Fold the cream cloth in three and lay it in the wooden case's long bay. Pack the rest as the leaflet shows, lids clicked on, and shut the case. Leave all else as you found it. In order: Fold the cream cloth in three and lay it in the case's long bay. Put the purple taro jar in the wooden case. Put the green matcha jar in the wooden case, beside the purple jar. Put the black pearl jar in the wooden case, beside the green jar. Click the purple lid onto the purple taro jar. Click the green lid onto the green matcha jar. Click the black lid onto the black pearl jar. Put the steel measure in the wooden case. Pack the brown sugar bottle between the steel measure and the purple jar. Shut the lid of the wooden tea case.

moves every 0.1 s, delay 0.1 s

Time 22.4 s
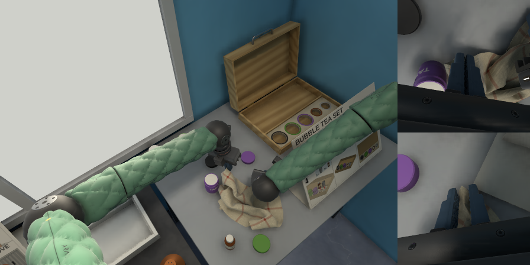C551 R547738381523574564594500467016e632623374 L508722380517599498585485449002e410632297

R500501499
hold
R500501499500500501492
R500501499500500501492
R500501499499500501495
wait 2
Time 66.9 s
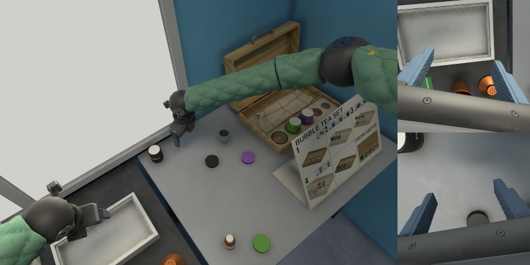C551 R461714414488599507552500585082e581605379 L409672315490594533596500529081e364573191

R450503490e441516473
R453502491501500502500e441516471
R457502492501500502500
R466501494
R479500495501500501500
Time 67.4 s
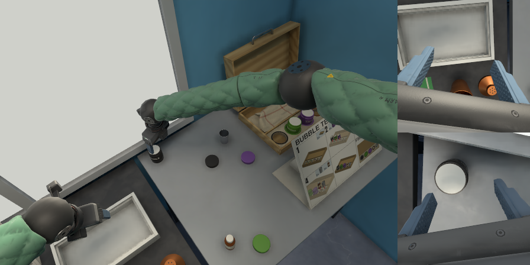C551 R434717409486599508552500585082e555610367 L409672315490594533596500529081e364573191

R492498498
hold
hold
hold
R501505498
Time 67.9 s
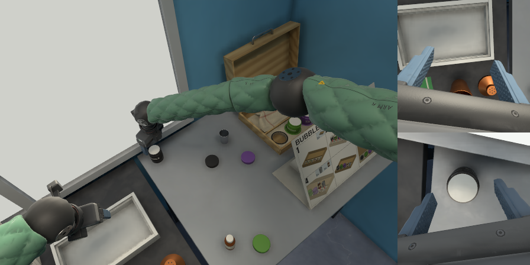C551 R430717409485599509552500585082e549612364 L409672315490594533596501529081e364573192

R501513497
R502519497
R503521498
R502519497
R502515497
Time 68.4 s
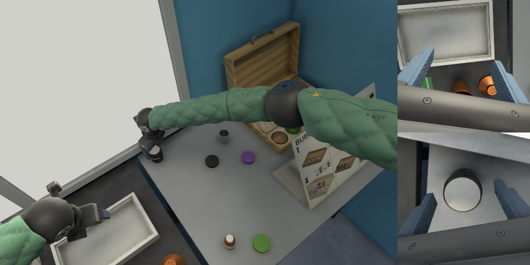C551 R430727408485599509552500585082e547617360 L409672315490594533596500529081e364573191

R502507499
hold
hold
R502497498501500500464
hold
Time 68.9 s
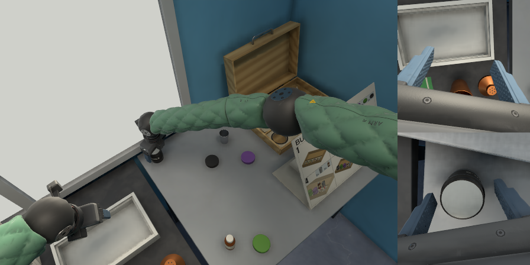C551 R430730408485598509552500585082e545621357 L409672315490594533596500529081e364573192

R502497499
hold
hold
hold
R502495499
R502485499e490495496
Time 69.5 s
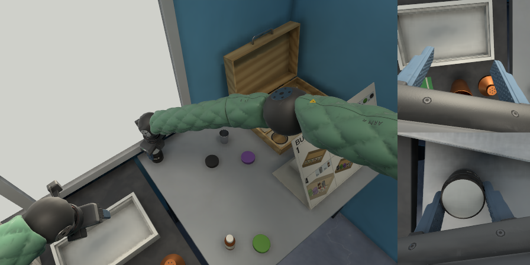C551 R431730408485598509552500585053e545621357 L409672315490594533596500529081e364573192

R504474498e498487505
R514464497500498500500e515482517
R526464495499495500500e530482523
R539473495499491501500e538485526
R548487492499489500500
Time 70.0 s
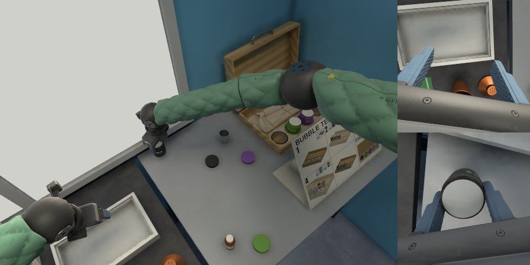C551 R438716407485598509548500588053e557611368 L409672315490594533596500529081e364573192

R552496491500489500500
R553498491500488500500e545497515
R552499491500488500500e542497512
R553499492500489500500e542497510
R553499494499489500500e541497508
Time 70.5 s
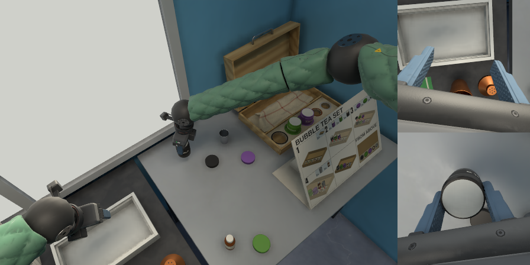C551 R465715402483598506528499596053e585604380 L409672315490594533596500529081e364573191

R555499496499489500500e542498506
R555499498500489500500e542498504
R554499501500489500500e542498502
R554499504500489499500e539497501
R554499505500489499500e537495500
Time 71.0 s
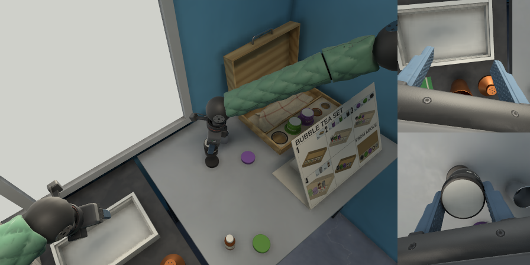C551 R494715402482598502508500600053e612600384 L409672315490594533596500529081e364573191

R553498507500489500500e538496498
R552498509499488500500e536496497
R551498510499487500500e534496496
R552498512500487500500e533496495
R553499513500488500500e534498493
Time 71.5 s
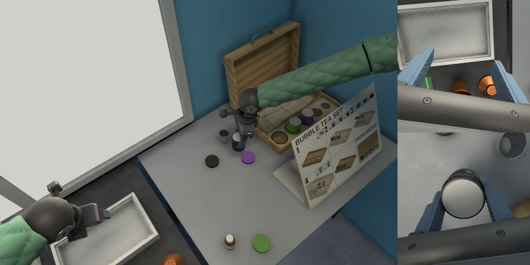C551 R522715407482598497485500599053e636596383 L409672315490594533596500529081e364573191

R551499513500488500500e530498493
R552499515500488500500e530497492
R550498516500489500500e527497492
R549498517500489500500e524499492
R547498517500489499500e521500492
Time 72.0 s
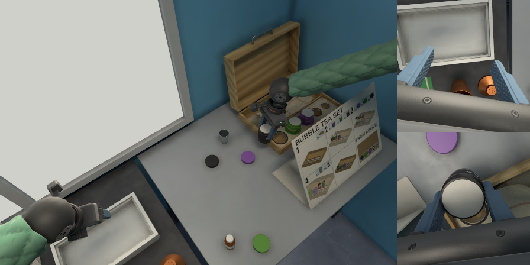C551 R550715415483598493463500593053e656592378 L409672315490594533596500529081e364573191

R540498514501491500500e517501493
R530498510501494500500e511501495
R516499505500497500500e503502498
R506498501
hold
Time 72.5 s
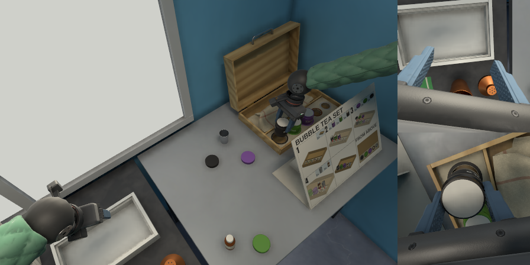C551 R565715421484598492452500588053e667591374 L409672315490594533596500529081e364573191

hold
hold
R501499499
hold
R500499499
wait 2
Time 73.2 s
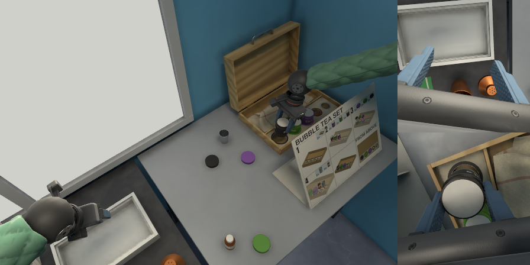C551 R565715421484598492452500588053e667591374 L409672315490594533596500529081e364573191

hold
R501509499
R502519500
R502522499
R501519500
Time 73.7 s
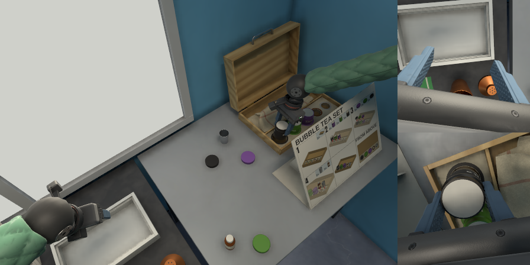C551 R565721421484598491452500588053e665594374 L409672315490594533596500529081e364573191

R501518499e486513503
R501515500
R501509499
hold
hold
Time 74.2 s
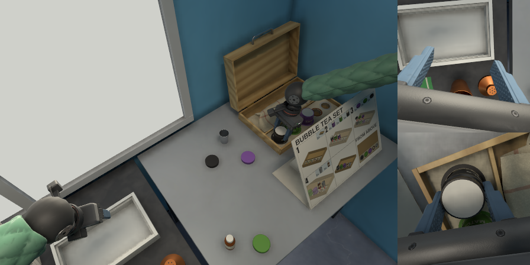C551 R565729421484598492452500588053e662599375 L409672315490594533596500529081e364573191

R501500499500500500514
hold
hold
hold
R501493499
R502483499
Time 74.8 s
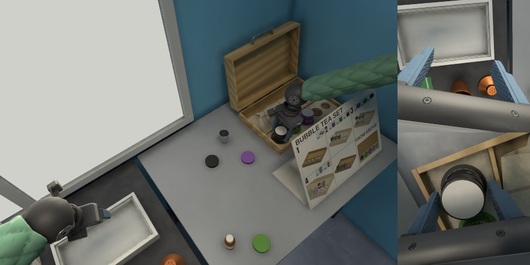C551 R565729421485598492452500588067e662599375 L409672315490594533596500529081e364573191

R500471499
R497460497e503481503
R489461492501500499505e496480506
R477471486502500497500e483486510
R468489481502500496507e472497512
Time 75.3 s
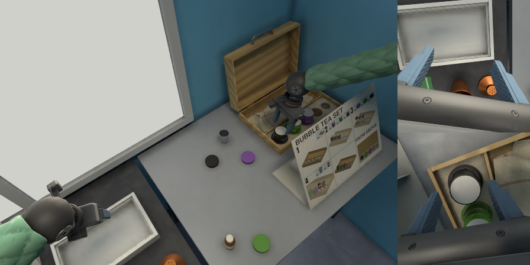C551 R562714420485599493452499588070e666590375 L409671315490594533596500529081e364572191

R464504480502500495500e463505513
R464516479502500495505e456513513
R464521479502500495500e454516511
R465522479503500496504e454517509
R467520479503500496500e455517507
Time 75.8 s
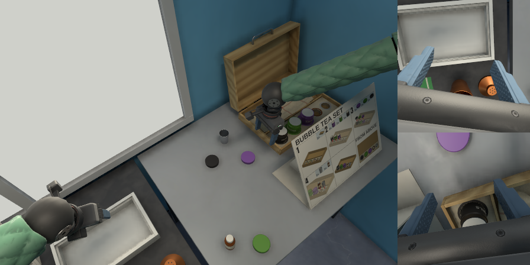C551 R543717410494600496452500588082e648592381 L409672315490594533596500529081e364573191

R472517482502500497500e459516505
R477513486502500497500e465514503
R486508491
R494503495
R500499499500500500503
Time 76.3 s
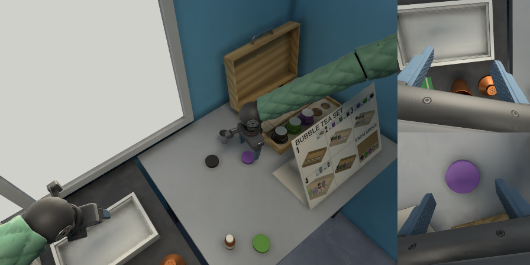C551 R529726401500600500452500588086e631598383 L409672315490594533596500529081e364573191

hold
R502499500
hold
hold
hold
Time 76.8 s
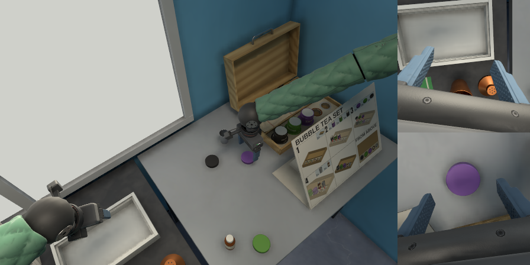C551 R528726401500600500452500588089e631598383 L409672315490594533596500529081e364573191

hold
hold
R502498499
hold
R502498500
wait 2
